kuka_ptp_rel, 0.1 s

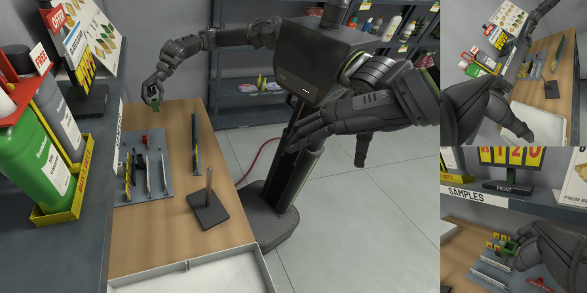R joints 50 63 -51 108 57 -51 73, 577 -238 1162, 17 55 -82, 96 -29 0, 19, tips 14 22 104, 20 55 106, 5 54 105, -9 36 47, -18 35 43. L joints 137 69 -115 87 128 -81 -37, 482 339 1384, 1 0 -100, -55 84 0, 81, tips 13 10 103, 18 -89 104, 3 -90 105, -11 -90 102, -24 -88 86. Torso joints 897. Base. Camera 762 438 1609, -43 -58 -70, -84 54 7

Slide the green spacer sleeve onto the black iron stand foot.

R: PTP_REL {A1 -0.13, A2 0.26, A3 0.07, A4 0.03, A5 0.22, A6 0.25, A7 -0.14}
R: GRIP(4.4)
L: PTP_REL {A1 0.13, A2 -0.03, A3 0.03, A4 0.32, A5 -0.07, A6 0.07, A7 0.33}
SET_base({forward 9.1, left 25.7, turn_left -1.08})
